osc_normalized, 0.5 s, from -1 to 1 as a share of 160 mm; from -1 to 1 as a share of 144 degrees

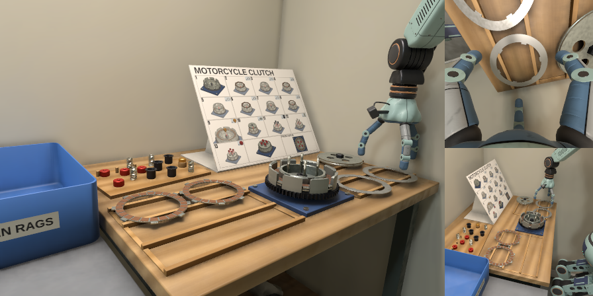R 369 -182 58, 0 0 -100, 80 -60 0, 132, tips 0 -74 146, 64 37 146, -64 37 147. Base. Camera -110 584 258, 85 -47 -24, -48 -88 4

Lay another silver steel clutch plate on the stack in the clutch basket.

[0.004, -0.002, -0.230, -0.003, 0.000, 0.003, -0.85, 0.000, 0.000, 0.000, 0.000, 0.000, 0.000, 0.000, 0.000, 0.000, 0.000, 0.000, 0.000]
